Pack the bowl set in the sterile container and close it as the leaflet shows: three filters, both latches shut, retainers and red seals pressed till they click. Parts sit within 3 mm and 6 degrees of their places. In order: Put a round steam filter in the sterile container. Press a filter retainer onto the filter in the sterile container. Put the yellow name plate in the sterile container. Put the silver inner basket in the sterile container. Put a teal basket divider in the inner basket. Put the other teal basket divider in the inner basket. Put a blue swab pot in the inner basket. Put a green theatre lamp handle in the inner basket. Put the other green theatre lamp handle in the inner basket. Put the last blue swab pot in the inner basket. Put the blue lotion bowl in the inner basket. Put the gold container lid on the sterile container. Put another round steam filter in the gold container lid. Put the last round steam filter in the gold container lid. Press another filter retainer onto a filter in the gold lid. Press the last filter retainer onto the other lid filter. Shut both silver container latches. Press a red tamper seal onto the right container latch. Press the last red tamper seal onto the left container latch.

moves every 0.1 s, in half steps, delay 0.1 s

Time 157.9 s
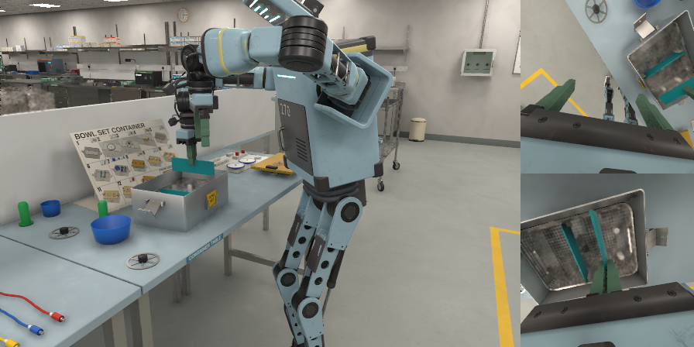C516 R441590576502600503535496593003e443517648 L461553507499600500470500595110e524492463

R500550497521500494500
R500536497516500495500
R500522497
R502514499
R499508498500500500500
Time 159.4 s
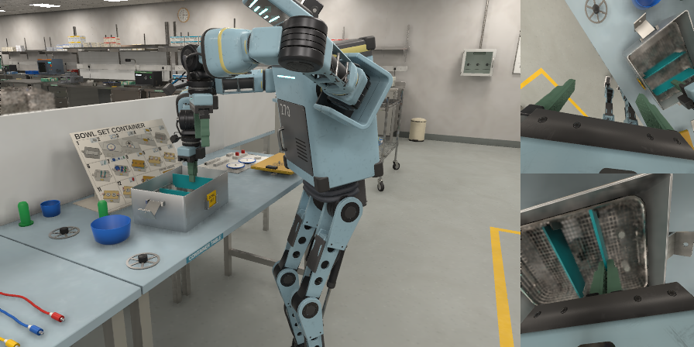C516 R441604576500600499535501594003e443524649 L461553507499600500470500595110e524493462

hold
R501510502
R501520502
R501524502
R498524501
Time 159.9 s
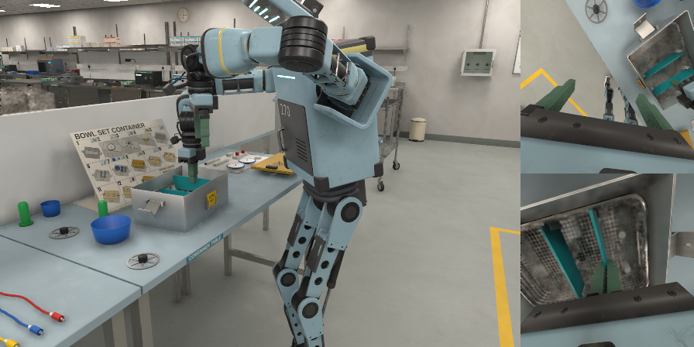C516 R441606576500600499535501594003e443525649 L461553507499600500470500595110e524493462

R500522500
R500516500
R500512500
R500510500
hold
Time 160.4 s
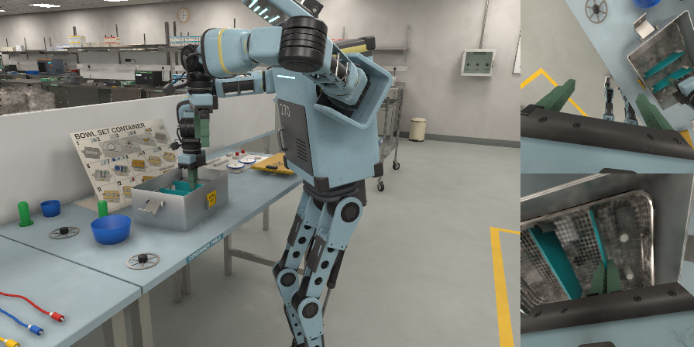C516 R441611576500600499535501594003e444529648 L461553507499600500470500595110e524492462

hold
R500502500500500500517
hold
hold
hold
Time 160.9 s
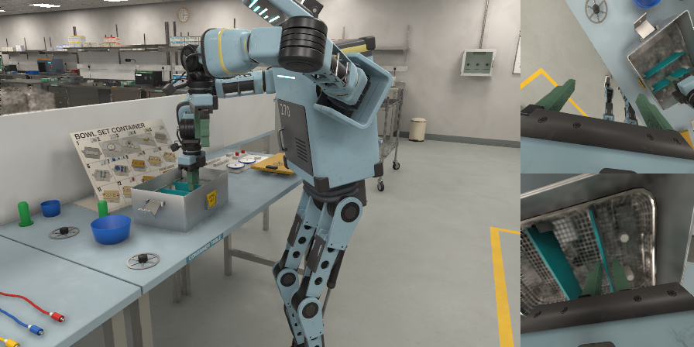C516 R441612576500600499535501594020e444529648 L461554507499600500470500595110e524493462

hold
hold
R500478500
R500454500e497468505
R500434500e499456508
R499426506500498500500e498456514
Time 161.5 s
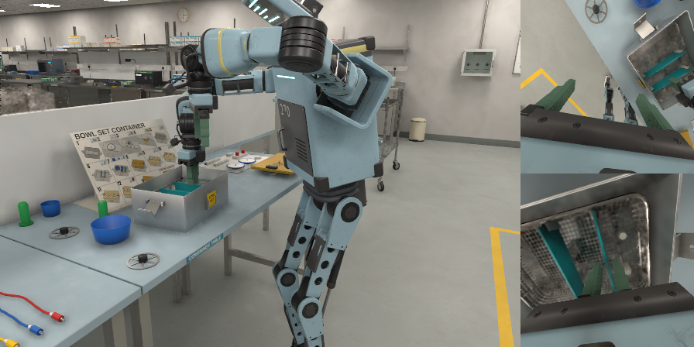C516 R441603576500600499535501594020e443523649 L461553507499600500470500595110e524493462

R495424529500492500500e500456538
R492438557502484499540e502462562
R484456581500480500540e509470582
R482478598500482500540
R483496605502484499540
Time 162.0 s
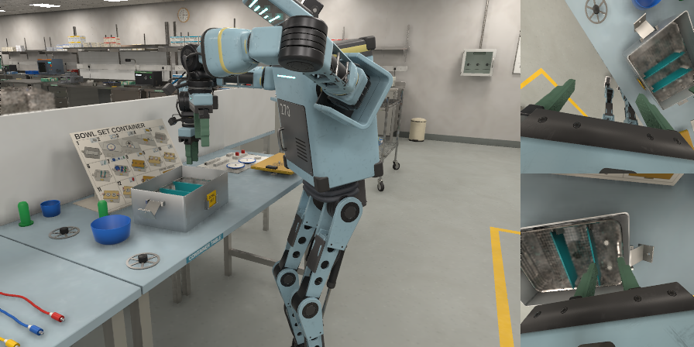C516 R439589589500600499524501597044e444515661 L461553507499600500470500595110e524492463

R482500603502484499531
R483506605500484500500
R483510605500486500500e539500592
R483514605502486499500e543500584
R482516603502486499500e546506578
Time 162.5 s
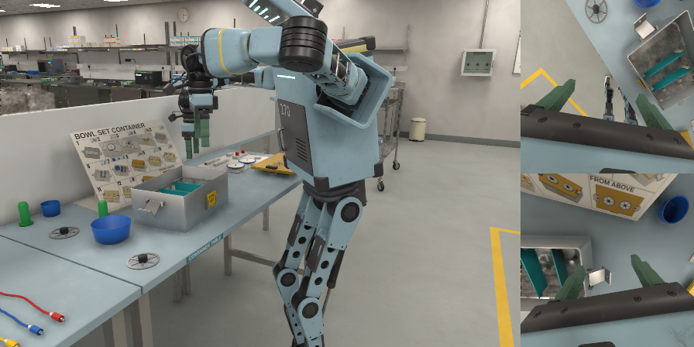C516 R434590617500600499510501599082e452515688 L461553507499600500470500595110e524492462

R483520602500486500500e548510574
R483524602501486502500
R482528600503486500500
R484532599500486500500
R484544594500484500500
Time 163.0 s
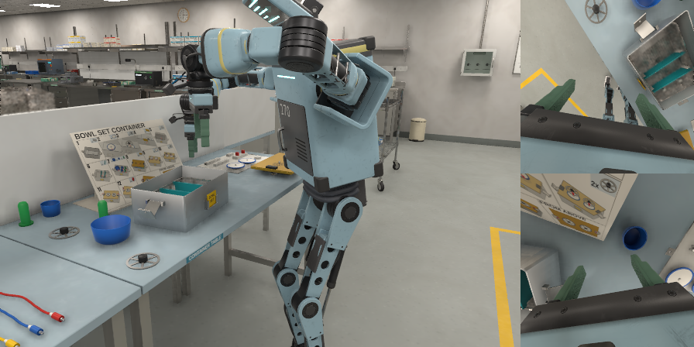C516 R429597644500600499497501600082e465518707 L461553507499600500470500595110e524493462

R487550584500484500500
R490546559503486500500
R493538531501490502500
R497524510500494500500
R499514506
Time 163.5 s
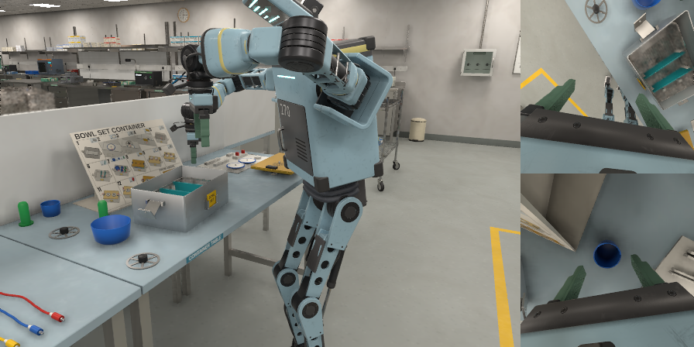C516 R427608660500600499485501599082e473522715 L461553507499600500470500595110e524493462

Re499494498
hold
hold
hold
hold
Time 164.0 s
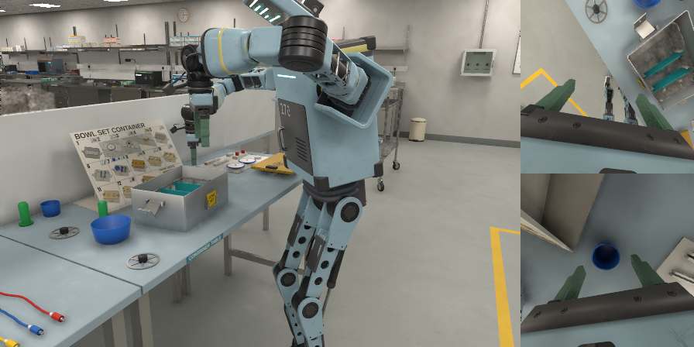C516 R427609661500600499484501599082e472522714 L461554507499600500470500595110e524492463

hold
R500516497
R502532496
R500544497501500502500
R499542498
R502534499
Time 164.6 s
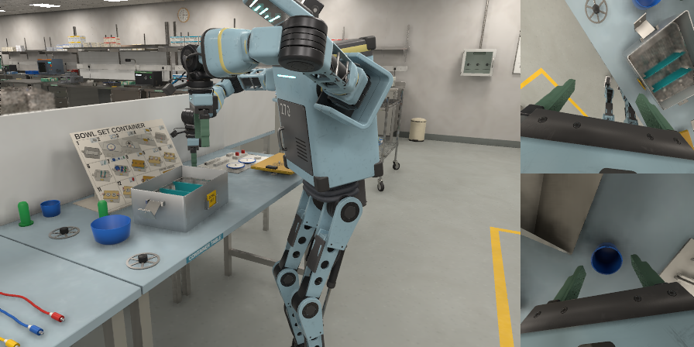C516 R427615660499600500484500599082e471524713 L461553507499600500470500595110e524492463

R500524500
hold
R500504500
hold
R500500500500500500460
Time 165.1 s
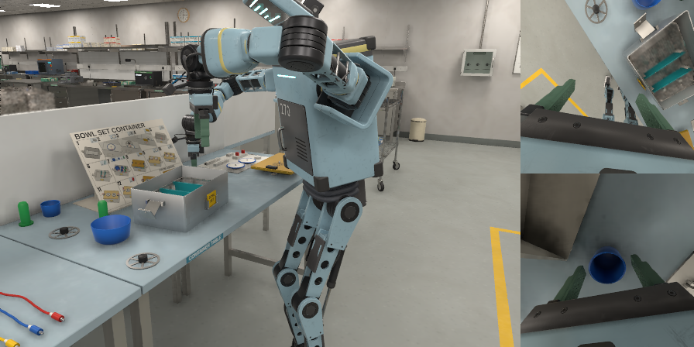C516 R427620660499600500484500599082e469526711 L461553507499600500470500595110e524492463

R500500500500500500460
R500500500500500500460
R500500500500500500460
R500500500500500500490
R500500500500500500490
R500500500500500500490
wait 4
R502476499500496500500
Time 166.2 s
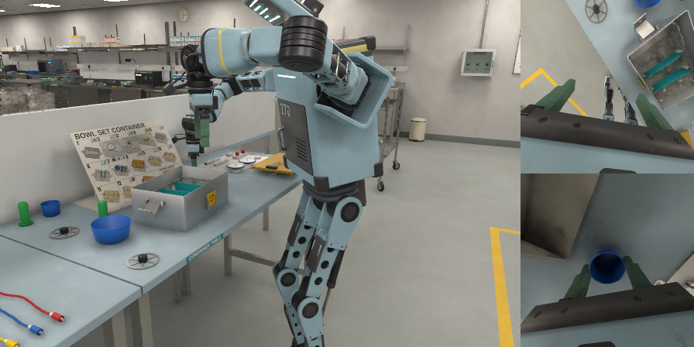C516 R427620660499600500484500599059e469526711 L461553507499600500470500595110e524492463

R503450495500492500500
R515428480500482500500
R528420465500474500500e509472511
R539424449500470500500e501472502
R548436437500470497500
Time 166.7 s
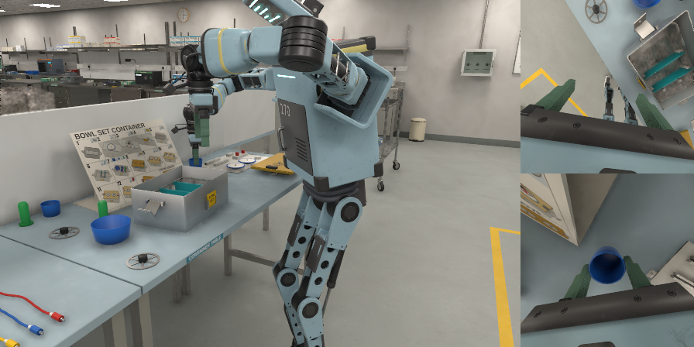C516 R430606656498600499472500596059e472521714 L461553507499600500470500595110e524492463

R549442426500470497500
R552454421500470497500
R543458413500470500500
R535464409500470500500e446478441
R523470403500468500500e440476427
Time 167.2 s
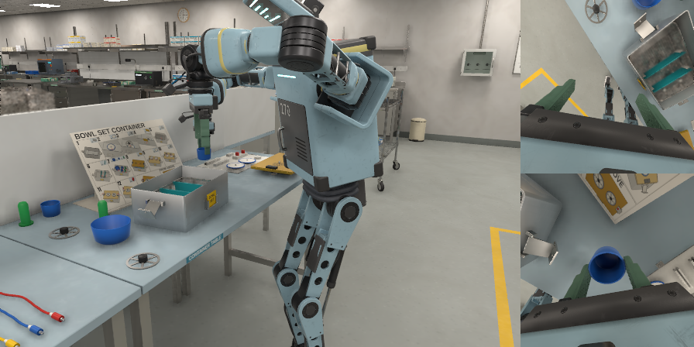C516 R443592636499600500447500585059e466517708 L461553507499600500470500595110e524492463

R511476400499468498500e442480416
R494478398499468498500e447482409
R483486397500466500500e452488403
R471492398500466500500e459496402
R463498404498466501500e468500408
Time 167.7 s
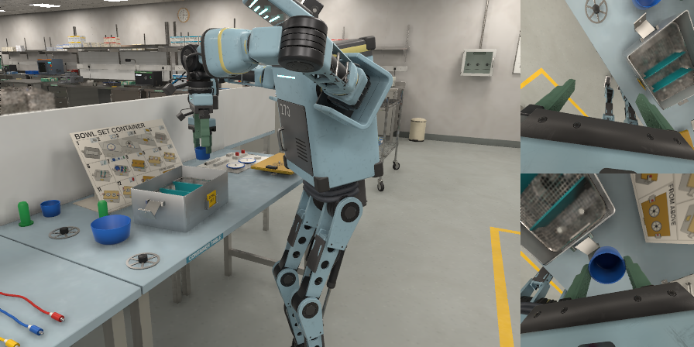C516 R444586610500600500424500565059e451512684 L461553507499600500470500595110e524492463

R463508414497466500500e475506416
R467512429498468501500
R478514456500474500500
R488514479498482501500
R495512494498490501500
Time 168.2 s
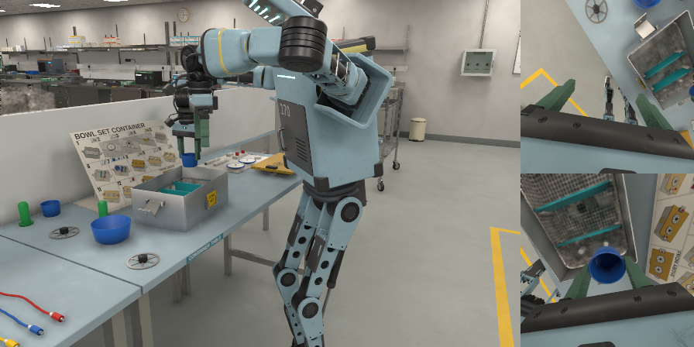C516 R436587589500600500408500540059e444513664 L461554507499600500470500595110e524492463

R499506498
R499502498500498500500
hold
hold
hold
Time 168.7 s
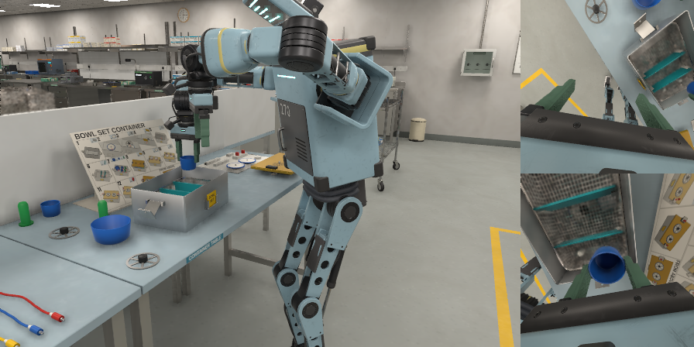C516 R435589588500600499406500535059e444515663 L461553507499600500470500595110e524492463

hold
R491500479
R483502455
R476504437
R474510431
R478526439500500503500
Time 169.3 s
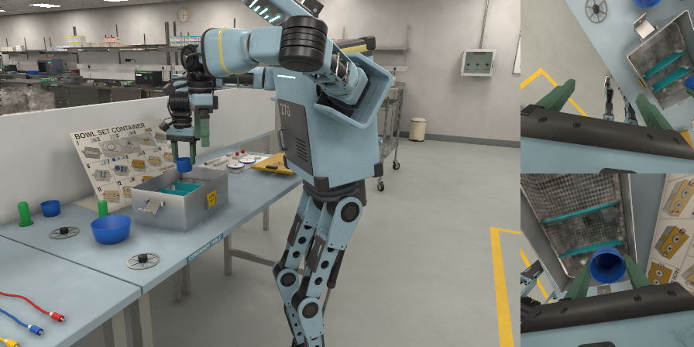C516 R432589580500600499406500535059e443516654 L461553507499600500470500595110e524492463

R481546454
R490568475e503536465
R495578491e502538480
R497572500e503536490
R501554502
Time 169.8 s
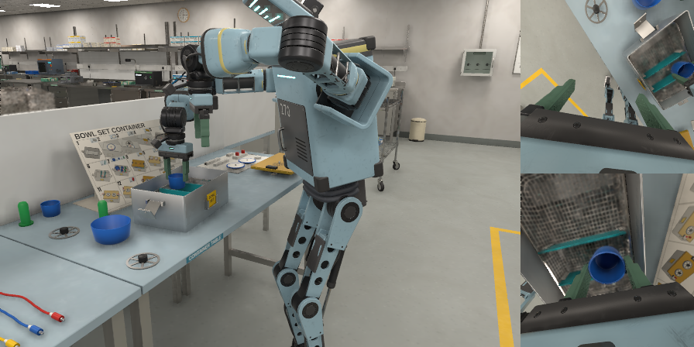C516 R428603570499600500406499535059e444524642 L461553507499600500470500595110e524492463

R501536502
R500524500
R500512500
hold
R500502500
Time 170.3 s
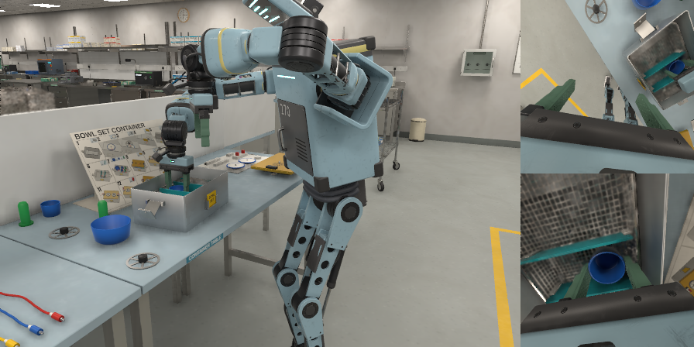C516 R428612570499600499406499535059e444530640 L461553507499600500470500595110e524492462

hold
R500502500500500500510
hold
hold
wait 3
R500478500
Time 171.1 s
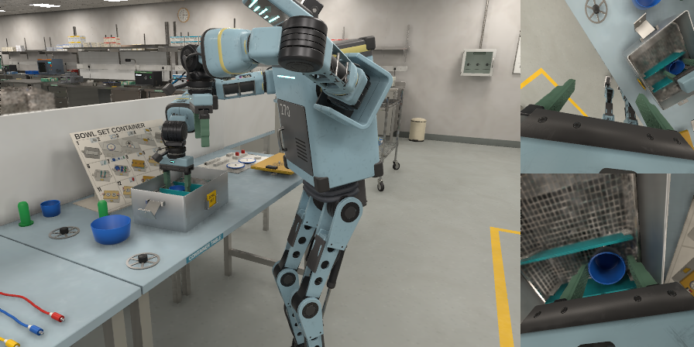C516 R428613570499600499406499535069e444530640 L461553507499600500470500595110e524493462

R500456500
R500434500
R501426504500498500500e497456515
R502428522500486500500e496454531
R503440543500474497500e497460551
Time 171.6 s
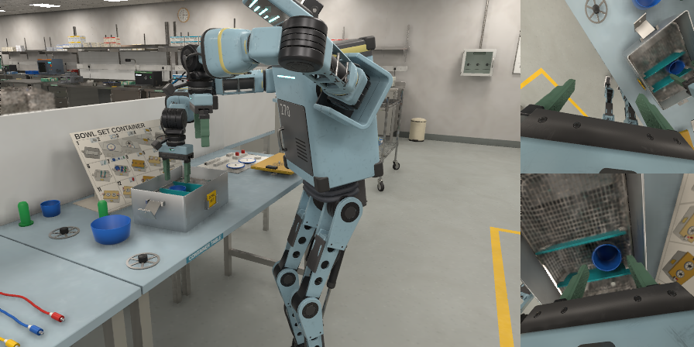C516 R428600570498600499406499534069e444523643 L461553507499600500470500595110e524492462

R506462569500468497500e498474572
R507480586500466500500e504482586
R508496598500468500500e510490594
R508502601502470499500
R508506598502472499500
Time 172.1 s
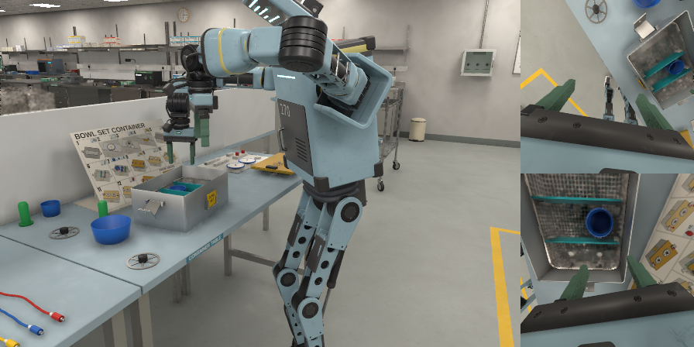C516 R430591589499600498400499507069e444516663 L461553507499600500470500595110e524492463

R507506591500474500500
R507504573500480500500
R506502553502488499500
R504500528502494499500
hold
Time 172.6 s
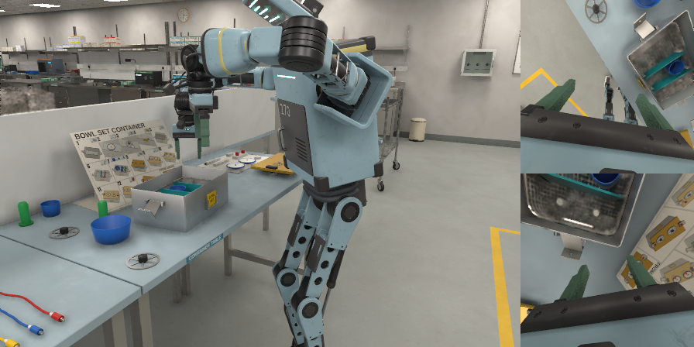C516 R432592610499600498401499487069e450516683 L461553507499600500470500595110e524492462

hold
hold
B500500499
B501502495
B502505487
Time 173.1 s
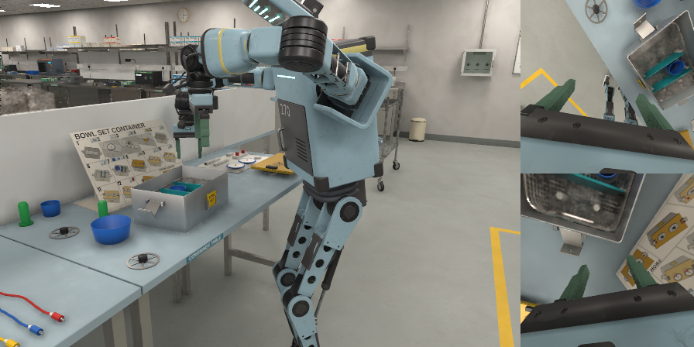C516 R432592612499600499401499486069e450516684 L461553507499600500470500595110e524492463

B504509477
B506513468
B508516459
B510519451
B512521443
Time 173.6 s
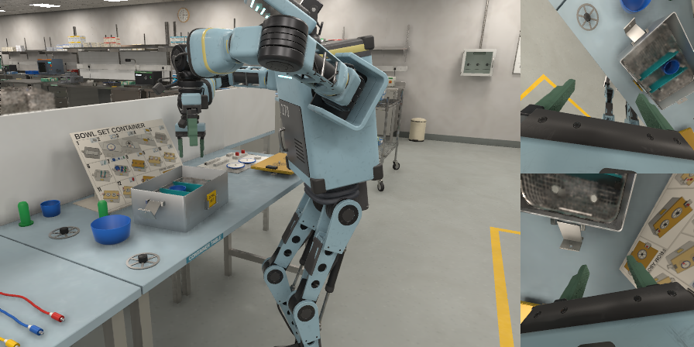C516 R433592617499600499400499495069e459516687 L453553510499600500479500598110e511492460

B513524437
B514526431
B515528426
B517529422
B517530420
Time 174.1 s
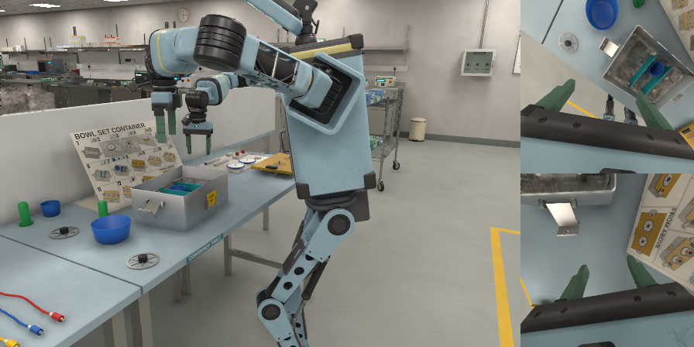C516 R439592629499600499402499519069e480516692 L432553521499600500503500600110e477492458

B517531418
B517531417
B518530418
B517530420
B516529423
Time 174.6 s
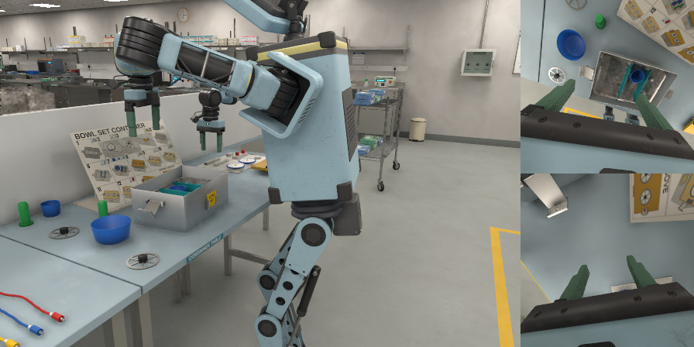C516 R450592642499600499412499548069e508516690 L411553541499600500533500594110e434492468

B515528427
B514526432
B513523438
B511521444
B510518452
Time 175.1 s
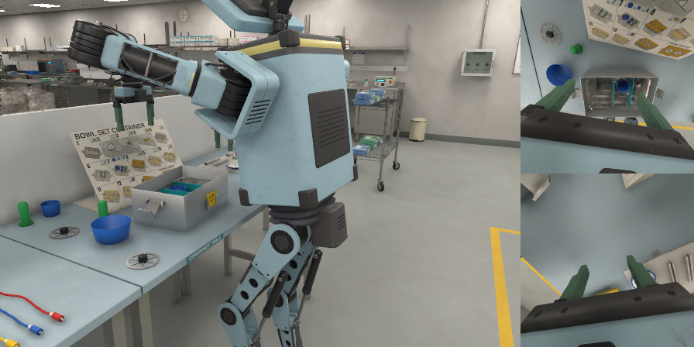C516 R462592651498600500428499569069e531516681 L398553564499600500557500582110e401492487

B508515460
B506512469
B504508478
B502504488
hold
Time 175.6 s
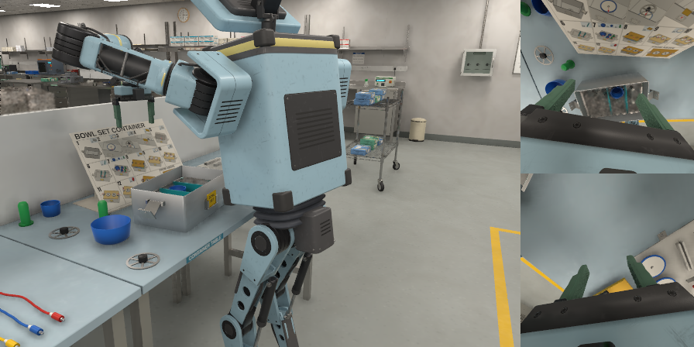C516 R469592654499600500438499579069e542516674 L394554577499600500568500573110e387492500

hold
hold
hold
hold
L489510476500498500460
